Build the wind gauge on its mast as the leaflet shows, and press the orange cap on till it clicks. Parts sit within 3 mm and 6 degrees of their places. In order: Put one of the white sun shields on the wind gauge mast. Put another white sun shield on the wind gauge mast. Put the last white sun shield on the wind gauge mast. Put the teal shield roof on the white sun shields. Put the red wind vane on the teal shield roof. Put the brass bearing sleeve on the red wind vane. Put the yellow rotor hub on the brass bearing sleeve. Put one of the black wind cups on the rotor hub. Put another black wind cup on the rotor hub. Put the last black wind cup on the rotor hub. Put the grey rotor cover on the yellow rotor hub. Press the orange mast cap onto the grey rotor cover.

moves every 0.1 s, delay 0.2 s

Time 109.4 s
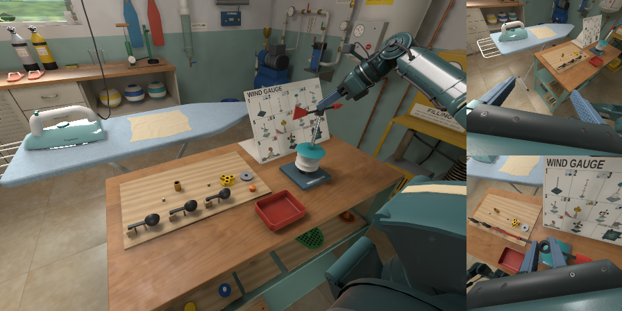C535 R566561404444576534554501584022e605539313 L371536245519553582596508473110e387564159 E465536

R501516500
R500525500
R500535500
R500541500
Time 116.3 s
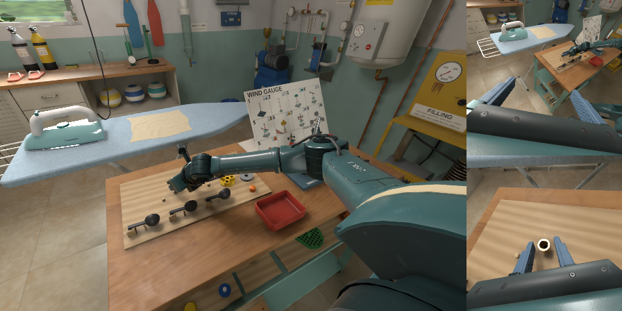C535 R448623380445570545563500577029e549564339 L371536245519553582596508473110e387564159 E465536

hold
hold
hold
R504486501e504489503
R510472502500501500500
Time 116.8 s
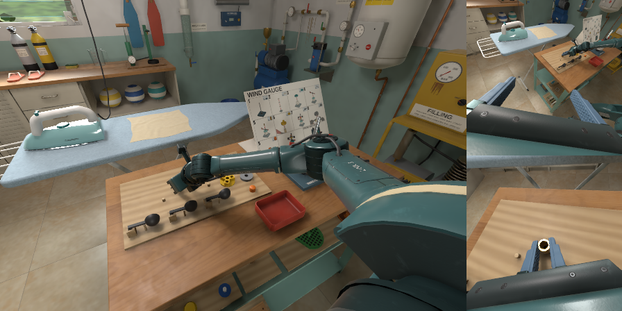C535 R448623380445571545563500577020e549564339 L371536245519553582596508473110e387564159 E465536

R524464505500505500500
R540468507499509500500
R549469510500510500500
R551471511500510500500
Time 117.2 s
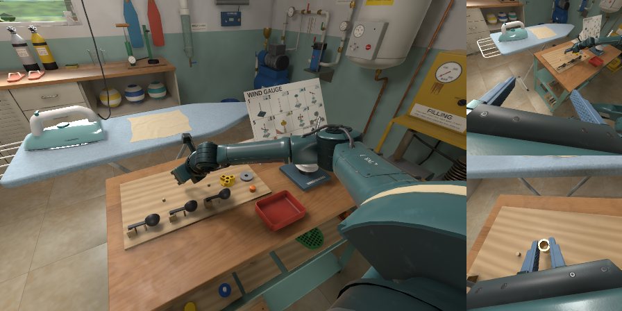C535 R458611382448571548568500573020e559557340 L371536245519553583596508473110e387564159 E465536

R552472510500511500500e538482490
R552472510500511500500
R552472510500511500500
R552472510500511500500
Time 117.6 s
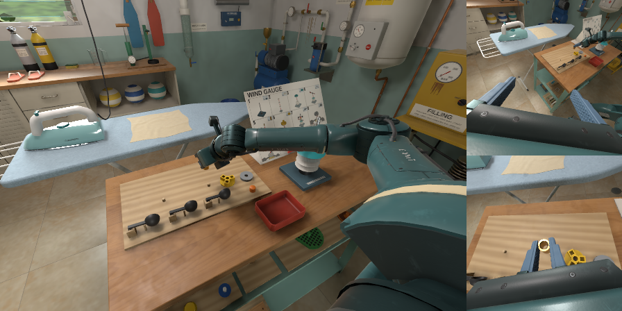C535 R482598387457571556580500560020e576550335 L371536245519553583596508473110e387564159 E465536

R552472510500511500500
R552472510500511500500
R552473509500511500500
R552473509500511500500
